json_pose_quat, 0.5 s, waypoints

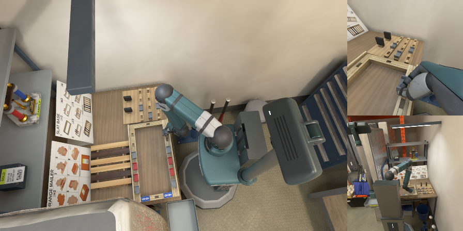R 348 -204 101, 51 26 -82, 2 -96 -29, 0, tips 15 37 125, 16 54 126, 6 44 66. Base. Camera 265 345 1640, 1 -41 -91, -100 5 -3
{"arm": {"position": [0.348, -0.204, 0.101], "rotation": [0.142, -0.954, 0.026, -0.264], "gripper": 0.000, "thumb": [0.015, 0.037, 0.125], "index": [0.016, 0.054, 0.126], "middle": [0.006, 0.044, 0.066]}, "base": [0.000, 0.000, 0.000]}

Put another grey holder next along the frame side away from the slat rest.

{"arm": {"position": [0.333, -0.169, 0.089], "rotation": [0.163, -0.951, 0.033, -0.260], "thumb": [0.016, 0.042, 0.123], "index": [0.017, 0.048, 0.124], "middle": [0.006, 0.044, 0.067]}}
